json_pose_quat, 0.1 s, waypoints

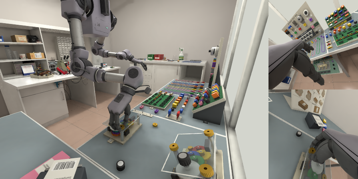R 351 -456 85, 0 1 -100, -48 -88 -1, 18, tips 14 30 124, 22 63 125, 5 63 125, -12 42 56, -28 39 51. L 289 320 189, 24 0 -97, -97 0 -24, 96, tips 15 12 123, 26 -105 124, 5 -106 125, -16 -106 122, -40 -102 103. Base. Camera 504 -867 391, -22 92 -31, 97 22 -1
{"right": {"position": [0.351, -0.456, 0.085], "rotation": [0.003, -0.969, 0.246, -0.001], "gripper": 0.018, "thumb": [0.014, 0.030, 0.124], "index": [0.022, 0.063, 0.125], "middle": [0.005, 0.063, 0.125], "ring": [-0.012, 0.042, 0.056], "little": [-0.028, 0.039, 0.051]}, "left": {"position": [0.289, 0.320, 0.189], "rotation": [0.087, -0.701, 0.703, -0.085], "gripper": 0.096, "thumb": [0.015, 0.012, 0.123], "index": [0.026, -0.105, 0.124], "middle": [0.005, -0.106, 0.125], "ring": [-0.016, -0.106, 0.122], "little": [-0.040, -0.102, 0.103]}, "base": [0.000, 0.000, 0.000]}

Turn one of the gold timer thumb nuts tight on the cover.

{"right": {"position": [0.352, -0.456, 0.087], "rotation": [0.000, -0.906, 0.423, 0.003], "gripper": 0.003, "thumb": [0.019, 0.048, 0.118], "index": [0.021, 0.053, 0.122], "middle": [0.005, 0.054, 0.122], "ring": [-0.012, 0.043, 0.056], "little": [-0.027, 0.040, 0.051]}, "left": {"position": [0.290, 0.320, 0.189], "rotation": [0.086, -0.700, 0.703, -0.085]}}
